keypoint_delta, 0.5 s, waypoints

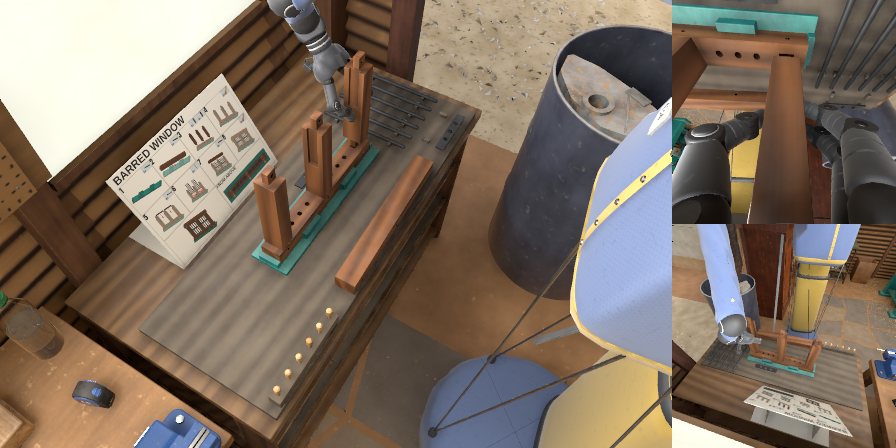R 53 1024 1052, 49 82 -30, 52 0 85, 38, tips 0 -31 176, 15 29 178, -15 29 178. Base. Camera 1239, 0 83 56, 100 0 0

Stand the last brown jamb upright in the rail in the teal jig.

R499509501509500513493500488t500524491i500481494m500481494 B500500500
